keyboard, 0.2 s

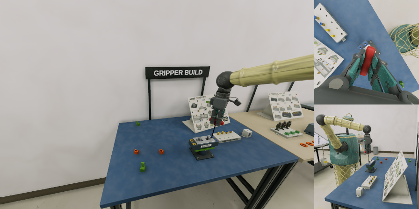R 338 321 518, 0 100 -1, -68 -1 -74, 19. Base. Camera 560, 0 39 92, 100 0 0

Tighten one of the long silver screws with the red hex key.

> d1 w1 q25 x19
